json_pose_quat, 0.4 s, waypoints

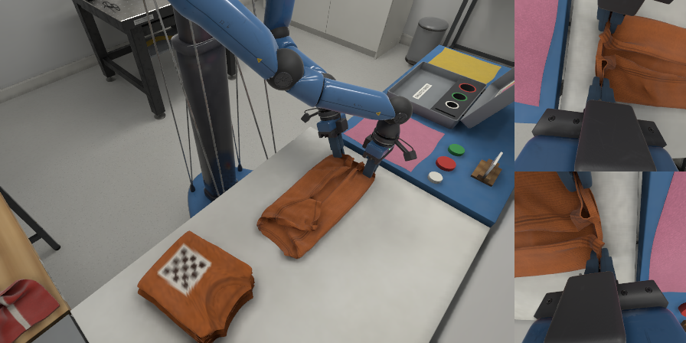R 518 122 16, 0 -10 -99, 0 99 -10, 8. L 403 119 21, 50 -9 -86, 0 -99 10, 5. Base. Camera 720 -577 738, -47 47 -75, 71 70 0
{"right": {"position": [0.518, 0.122, 0.016], "rotation": [0.001, 0.000, -0.999, 0.052], "gripper": 0.008}, "left": {"position": [0.403, 0.119, 0.021], "rotation": [0.050, 0.964, 0.014, 0.259], "gripper": 0.005}, "base": [0.000, 0.000, 0.000]}

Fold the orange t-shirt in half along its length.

{"right": {"position": [0.518, 0.118, 0.015], "rotation": [0.001, 0.001, -0.999, 0.052]}, "left": {"position": [0.404, 0.116, 0.022], "rotation": [0.050, 0.965, 0.014, 0.259], "gripper": 0.006}}
